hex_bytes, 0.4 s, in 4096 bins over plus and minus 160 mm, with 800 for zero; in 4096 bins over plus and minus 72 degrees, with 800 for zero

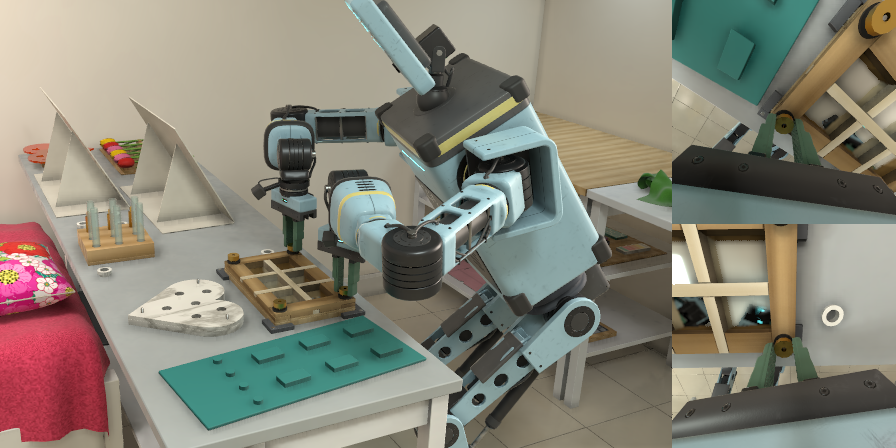R -77 672 1724, 0 100 0, -63 0 78, 24. L 39 673 1494, 1 100 0, -80 0 60, 23. Base. Camera 727, 1 34 94, 100 -3 0

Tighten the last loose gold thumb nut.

7FA80280380E809D15D52805803800806804D1DD57800800800
